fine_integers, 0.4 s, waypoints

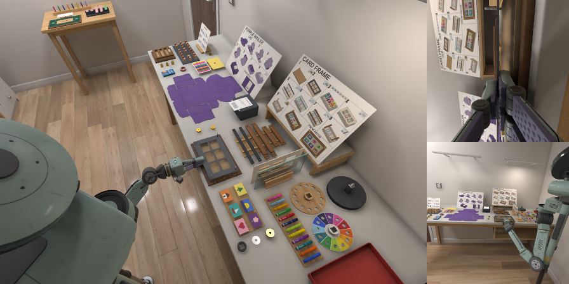R 661 -51 30, 73 -68 -6, -4 4 -100, 1. Base. Camera 140 -405 920, 56 30 -77, 43 -90 -4
66058,-5126,2998,-7734,17967,-16896,122,0,0,0

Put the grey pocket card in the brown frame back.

65928,-5158,3092,-7727,17958,-16898,1122,-1,-1,0
